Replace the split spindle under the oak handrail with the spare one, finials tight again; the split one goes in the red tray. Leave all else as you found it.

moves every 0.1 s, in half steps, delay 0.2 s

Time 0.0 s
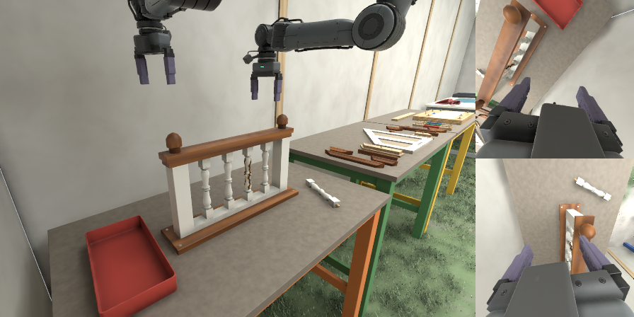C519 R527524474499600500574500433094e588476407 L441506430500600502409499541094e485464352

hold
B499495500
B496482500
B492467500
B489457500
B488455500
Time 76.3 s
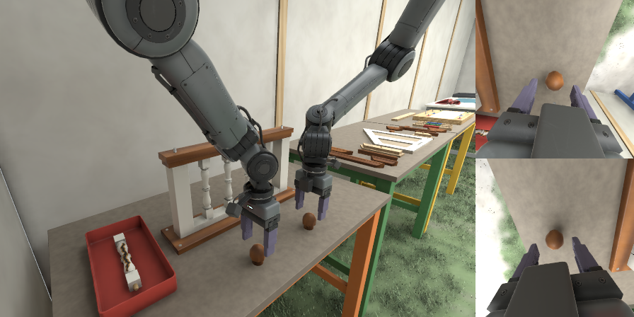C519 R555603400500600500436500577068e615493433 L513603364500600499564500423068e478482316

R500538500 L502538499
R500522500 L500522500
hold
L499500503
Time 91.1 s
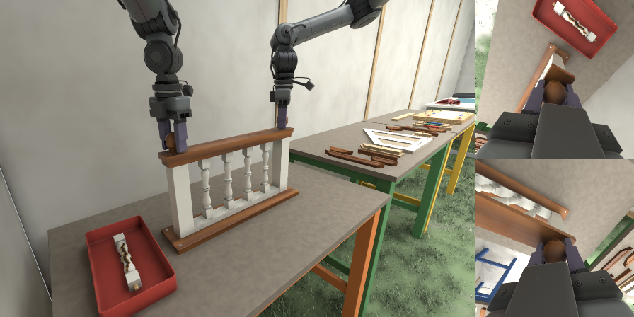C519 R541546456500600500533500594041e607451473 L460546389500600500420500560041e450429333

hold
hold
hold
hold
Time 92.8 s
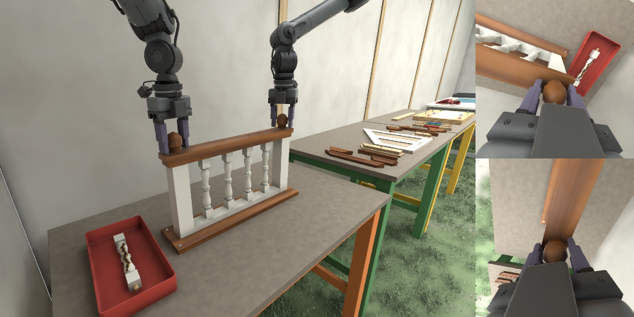C519 R541546456500600500405500531051e600438475 L460546390499600500442500418051e451437328

R501498502500392500500 L500500500500390500500
R500500500500392500500 L500500500500392500500
R500500500498392501500e493488499 L500500500500392500500
R500500500500392500500e500500500 L500500500500392500500
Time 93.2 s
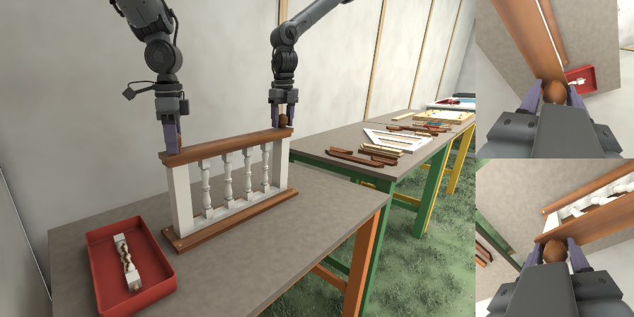C519 R541546456500600500413500451051e596431475 L460546389500600500521500402051e451441326

R503500501500392500500e500500500 L500500500500392500500
R499500498500390500500e500500500 L500500500500390500500
R498500501500392500500e497498499 L501500502501392502500
R500500500500392500500e500500500 L500500500500392500500
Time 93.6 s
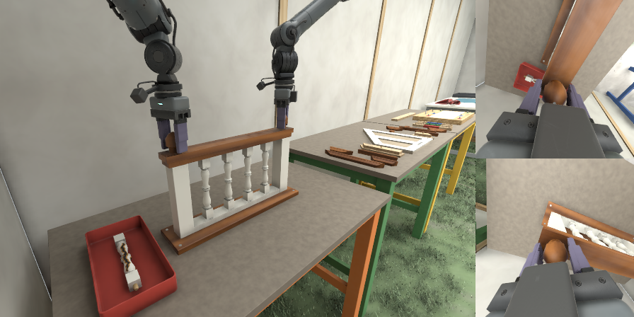C519 R541546456500600500477500403051e595429475 L460546389500600500586500449051e452445324

R500500500500392500500e500500500 L500500500500392500500
R502500499500390500500e500500500 L500500500500390500500
R500500500500390500500e503500501 L502502499500392500500
R500500500500400500460 L500500500500400500460
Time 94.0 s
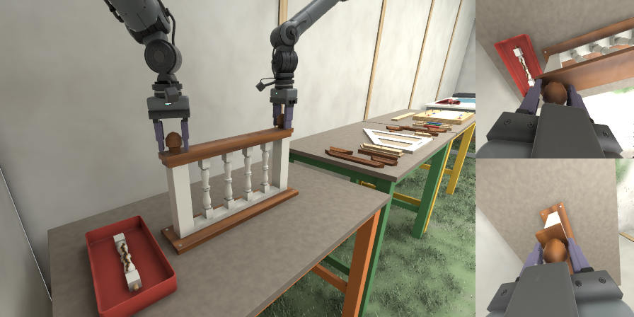C519 R541546456500600500556500417051e595429475 L460546389500600500596500529051e454448323

R500500500500438500460 L500500500500438500460
R498500501500478500460 L500500500500478500460
R500500500
L500500500500500500490
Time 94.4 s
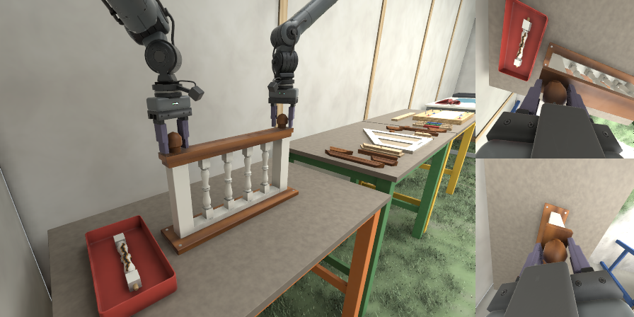C519 R541546456500600500593500462051e594428475 L460546389500600500564500577043e455451322

R500500500500500500460 L500500500500500500490
R500500500500508500500 L500500500500508500490
R500500500500546500500 L500500500500546500500
R500500500500586500500 L500500500500586500500
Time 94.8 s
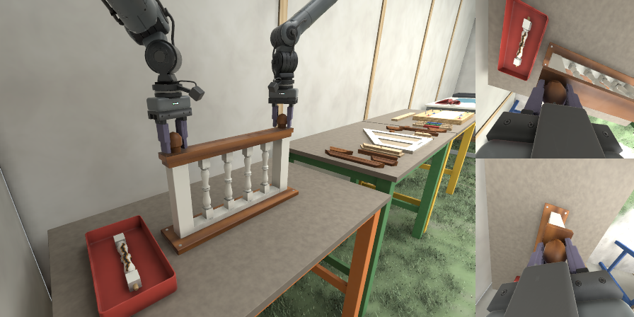C519 R541546456500600500592500462041e594428475 L460546389500600500564500577041e455451322

R500500500500604500500 L500500500500604500500e492482506
R500500500500608500500 L500500500500608500500
R500500500500610500500 L500500500500610500500
R500500500500610500500 L500500500500610500500
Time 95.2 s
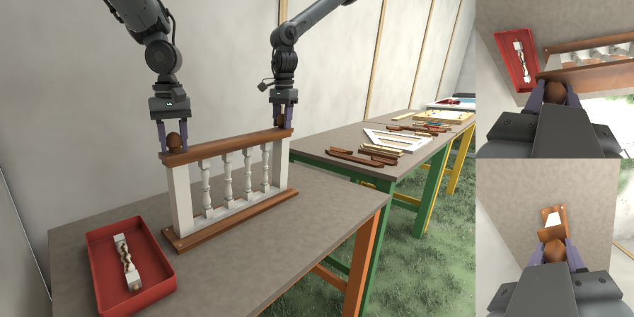C519 R541546456500600500552500414041e597432475 L460546389500600500597500524041e454449322

R500500500500608500500 L500500500500608500500e494480510
R500500500500608500500 L500500500500608500500
R500500500500608500500 L500500500500610500500
R500500500500610500500 L500500500500610500500
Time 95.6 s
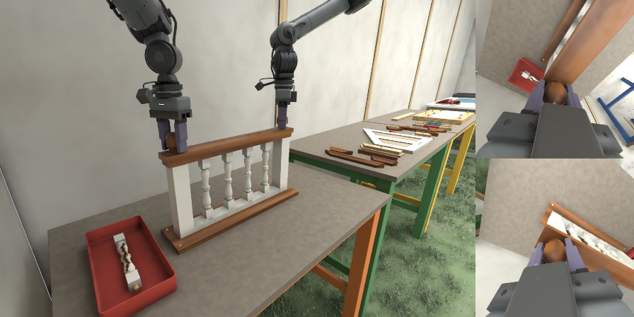C519 R541546456500600500472500404041e601439475 L460546389500600500583500445041e453445324

R500500500500610500500e514522497 L500500500500608500500
R500500500500608500500 L500500500498608501500
R500500500500608500500 L500500500498610501500e496480514
R500500500500608500500 L500500500498610501500
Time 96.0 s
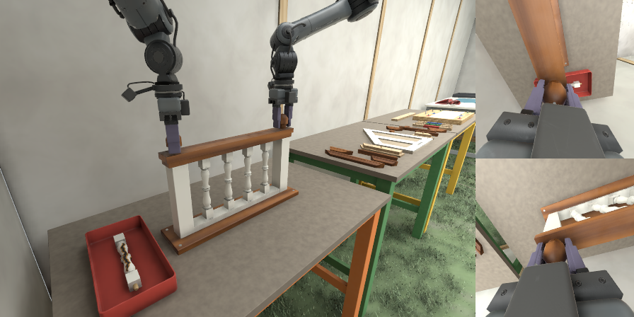C519 R541546456500600500410500456041e604445474 L460546389500600500516500401041e452442325

R500500500500608500500 L500500500498608501500
R500500500500610500500e507516496 L500500500498608501500
R500500500500610500500e500502500 L500500500498608501500
R500500500500608500500e500500500 L500500500498608501500
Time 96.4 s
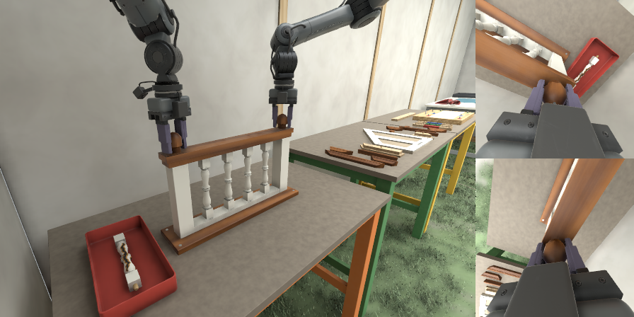C519 R541546456500600500407500536041e607450473 L460546389500600500438500421041e451438327

R500500500500608500500e498498501 L500500500498610501500
R500500500500610500500 L500500500498610501500e498476522
R500500500500608500500e500500500 L500500500498608501500
R500500500500608500500 L500500500498608501500
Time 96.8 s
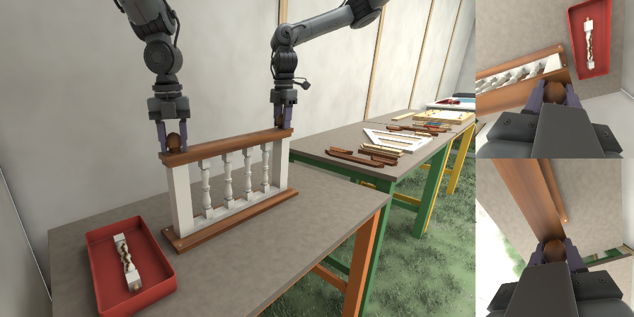C519 R541546456500600500463500593041e607451473 L460546389500600500400500492041e450434329

R500500500500608500500e498496501 L500500500498610501500
R500500500500602500510 L500500500498602501510
R500500500500564500500 L500500500500562500500
L500500500500522500500
